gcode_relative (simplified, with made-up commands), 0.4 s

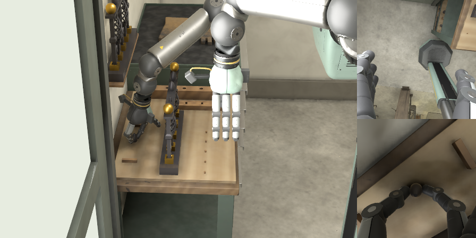R 689 -148 891, 20 -13 -97, -56 -83 0, 18, tips 0 -19 145, 23 103 129, 0 16 147, -23 102 129. L 408 339 1268, 0 0 -100, 0 -100 0, 126, tips 0 76 145, 23 -74 147, 0 -74 147, -23 -74 147. Base. Camera 479 1578 2025, 3 -85 -52, -100 -3 -1

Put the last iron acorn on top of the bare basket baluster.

T1 G91 G1 X-0.5 Y0.8 Z14.4 A0.3 B-0.6 C-1.0 S0.3
T1 M100 (thumb) 0.0 11.6 -5.5
T1 M100 (index) 0.0 -6.3 5.4
T1 M100 (middle) 0.0 -18.4 -9.5
T1 M100 (ring) 0.0 -6.1 4.2
